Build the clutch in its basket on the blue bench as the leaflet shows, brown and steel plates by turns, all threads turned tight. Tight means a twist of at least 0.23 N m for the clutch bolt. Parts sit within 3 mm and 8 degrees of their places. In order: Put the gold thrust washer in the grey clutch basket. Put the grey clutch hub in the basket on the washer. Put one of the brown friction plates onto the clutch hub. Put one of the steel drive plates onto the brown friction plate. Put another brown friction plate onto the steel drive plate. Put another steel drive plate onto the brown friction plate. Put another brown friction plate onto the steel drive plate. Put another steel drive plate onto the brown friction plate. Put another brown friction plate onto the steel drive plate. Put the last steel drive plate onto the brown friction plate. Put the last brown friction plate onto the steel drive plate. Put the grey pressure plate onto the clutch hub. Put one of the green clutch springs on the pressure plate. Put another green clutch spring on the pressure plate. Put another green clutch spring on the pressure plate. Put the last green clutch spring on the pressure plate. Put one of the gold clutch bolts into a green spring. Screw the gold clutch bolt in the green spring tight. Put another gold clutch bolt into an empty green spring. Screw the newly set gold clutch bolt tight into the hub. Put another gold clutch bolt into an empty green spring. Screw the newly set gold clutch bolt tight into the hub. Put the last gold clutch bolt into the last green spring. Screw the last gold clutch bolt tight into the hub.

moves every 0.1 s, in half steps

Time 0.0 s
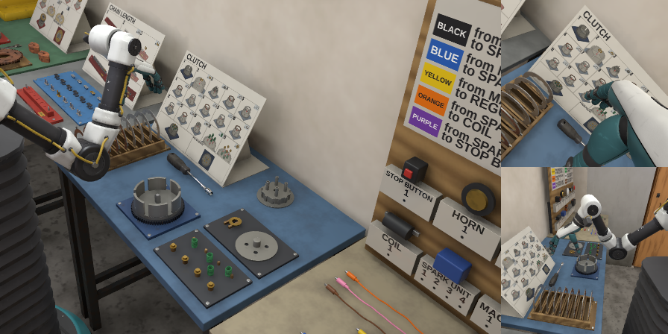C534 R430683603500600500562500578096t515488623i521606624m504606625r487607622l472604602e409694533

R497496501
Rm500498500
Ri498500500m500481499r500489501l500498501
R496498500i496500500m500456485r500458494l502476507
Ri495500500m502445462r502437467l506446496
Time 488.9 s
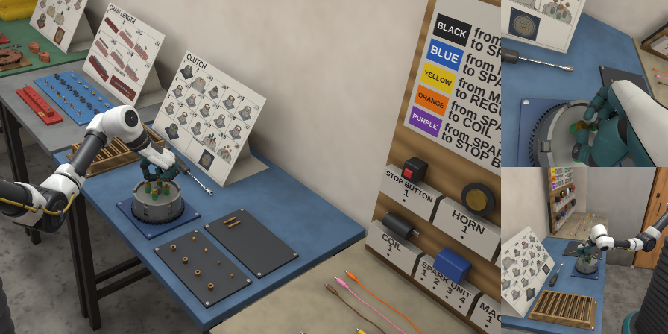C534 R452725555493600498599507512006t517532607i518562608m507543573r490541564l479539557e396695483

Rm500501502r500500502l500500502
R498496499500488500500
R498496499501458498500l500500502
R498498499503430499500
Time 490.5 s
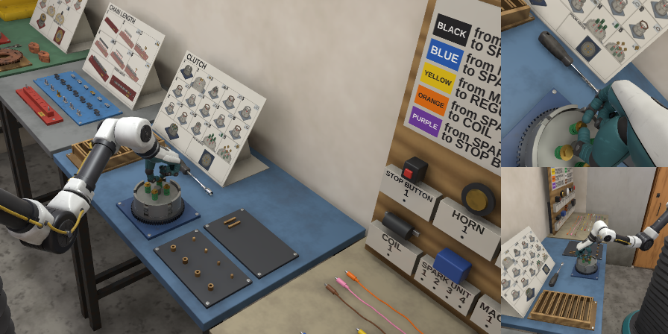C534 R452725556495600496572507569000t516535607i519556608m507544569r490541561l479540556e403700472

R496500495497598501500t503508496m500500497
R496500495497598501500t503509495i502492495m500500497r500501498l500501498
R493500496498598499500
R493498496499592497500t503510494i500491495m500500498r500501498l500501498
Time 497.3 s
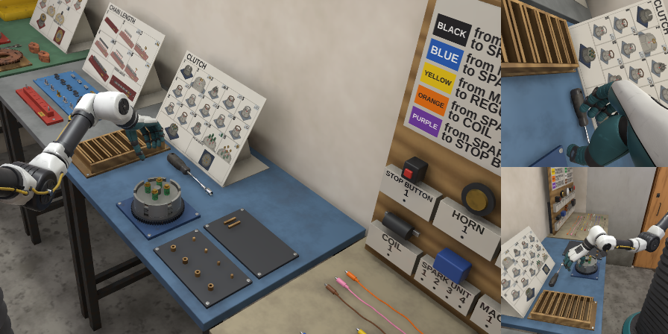C534 R438719584529596493522500597050t515514625i521579625m504579625r488580622l473582609e386688495

B521537468
B525543463
B528547459
B531552454
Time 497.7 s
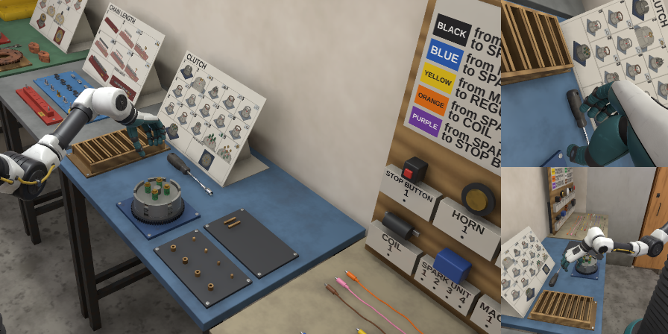C534 R438719588528596490532500595050t515514625i521579625m504579625r488580622l473582609e378688504

B534556450
B535558448
B537561447
B537562446
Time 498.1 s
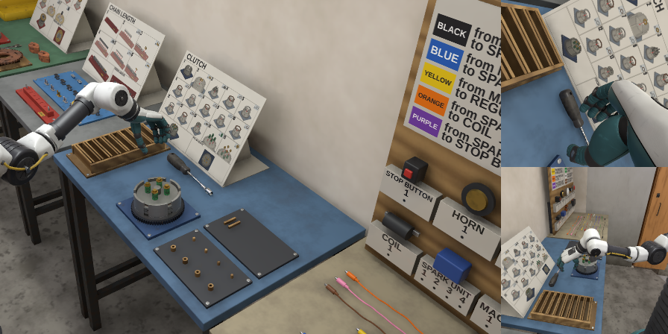C534 R441719593526596486546500589050t515514625i521579625m504579625r488580622l473582609e368688518

B538563444
B538562444
B538561446
B537560447
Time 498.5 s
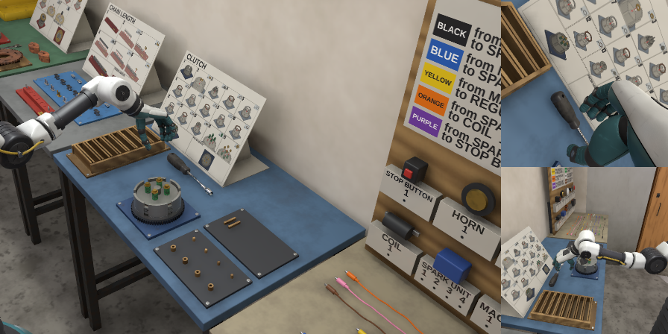C534 R444719597523596482560500580050t515514625i521579625m504579625r488580622l473582609e361688535

B534557450
B532553453
B529548457
B526544461
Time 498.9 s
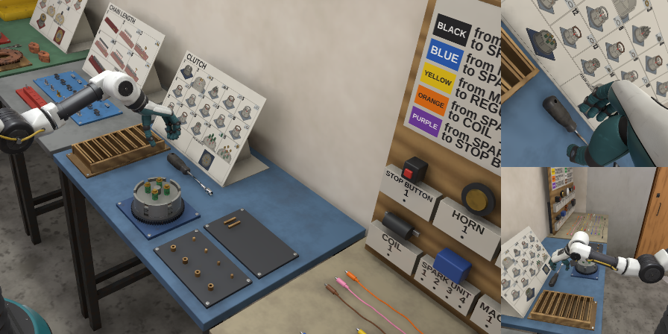C534 R447719601521596479571500571050t515514625i521579625m504579625r488580622l473582609e356688551

B522539466
B519533471
B515526476
B511520482
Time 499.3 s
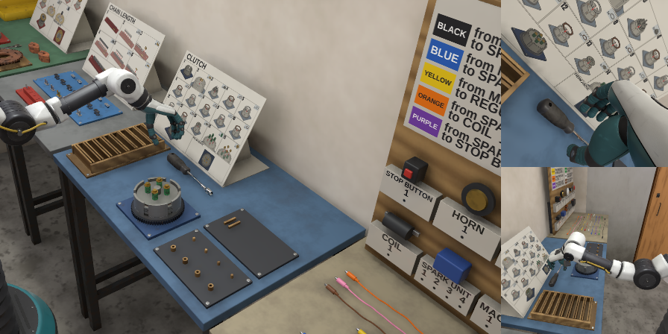C534 R450719603519596477577500564050t515514625i521579625m504579625r488580622l473582609e354688561

B507513489
hold
hold
hold
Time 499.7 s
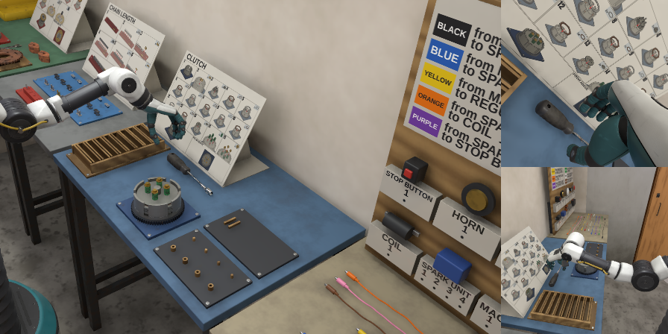C534 R450719603518596477578500563050t515514625i521579625m504579625r488580622l473582609e354688563

hold
hold
hold
hold
